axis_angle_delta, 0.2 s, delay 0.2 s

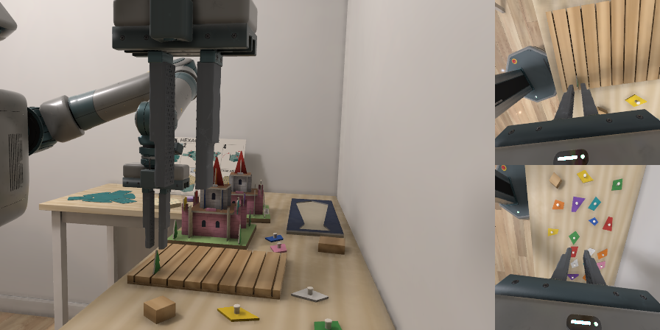R 561 -458 288, 0 0 -100, 96 -27 0, 30. L 460 -44 86, 0 0 -100, 98 -22 0, 18. Base. Camera 600 -832 340, 6 99 -11, 100 -6 3

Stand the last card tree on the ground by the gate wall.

right position: 0.0 0.0 0.0; rotation: -0.85 0.53 -0.04 0.1
left position: -0.1 0.1 -2.7; rotation: 0.10 0.18 -0.98 0.5
base: 0.0 0.0 0.0
